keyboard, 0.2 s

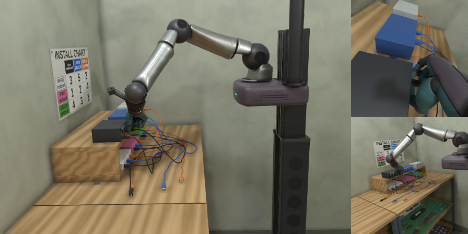R -212 350 1296, -37 92 13, 25 -4 97, 3, tips 12 37 105, 17 64 110, 7 45 63, -10 43 56, -22 42 51. Base. Camera 496, -1 22 97, 100 5 0

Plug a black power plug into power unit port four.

> d6 r12 s2 z10 thumb 3 -4 1 index 0 0 -2 middle 0 -1 5 ring 0 -2 5 little 0 -2 4
